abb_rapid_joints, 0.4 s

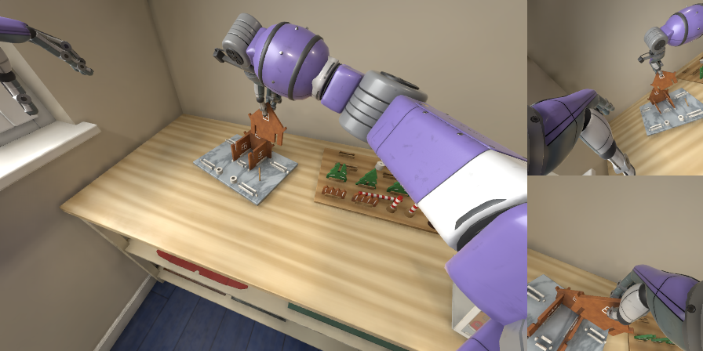R joints 109 30 -69 65 39 -103 85, 663 -282 229, 0 0 -100, 48 -88 0, 3, tips 15 37 124, 23 55 125, 7 55 125, -10 42 56. L joints 107 33 -39 70 82 -80 -21, 650 151 374, 17 -20 -97, -63 74 -26, 96, tips 15 12 123, 21 -106 124, 4 -106 125, -13 -107 122. Torso joints 428. Base. Camera 161 -34 512, 64 -30 -71, -43 -91 0
T_ROB_R: MoveAbsJ [109.2,30.2,-69.4,65.4,39.2,-102.8,85.1], vmax, fine, tool0;
T_ROB_R: g_MoveTo 3.2;
T_ROB_R: Set_thumb [15.4,37.2,124.1];
T_ROB_R: Set_index [23.3,55.4,125.4];
T_ROB_R: Set_middle [6.9,55.3,125.0];
T_ROB_R: Set_ring [-10.0,42.3,55.6];
T_ROB_L: MoveAbsJ [106.6,32.6,-38.9,69.9,82.2,-80.0,-20.6], vmax, fine, tool0;
T_ROB_L: g_MoveTo 96.0;
T_ROB_L: Set_thumb [15.1,12.0,123.1];
T_ROB_L: Set_index [21.1,-105.7,124.2];
T_ROB_L: Set_middle [4.0,-106.2,125.3];
T_ROB_L: Set_ring [-12.5,-106.8,121.6];
Set_torso [428.1];
Set_base [0.0,0.0,0.0];

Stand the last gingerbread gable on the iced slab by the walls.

T_ROB_R: MoveAbsJ [111.6,13.4,-72.7,44.1,37.6,-98.1,87.2], vmax, fine, tool0;
T_ROB_R: g_MoveTo 0.0;
T_ROB_R: Set_thumb [16.3,51.5,118.9];
T_ROB_R: Set_index [22.5,48.9,123.0];
T_ROB_R: Set_middle [6.2,48.9,122.1];
T_ROB_L: MoveAbsJ [106.5,32.6,-38.9,70.0,82.2,-79.9,-20.6], vmax, fine, tool0;
